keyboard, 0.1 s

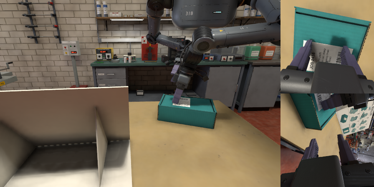R 193 207 818, -44 46 -77, -15 -88 -45, 45. L 173 270 645, -25 97 5, 31 3 95, 66. Base. Camera 364, 0 36 93, 100 1 0

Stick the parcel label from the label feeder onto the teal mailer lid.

L> f1
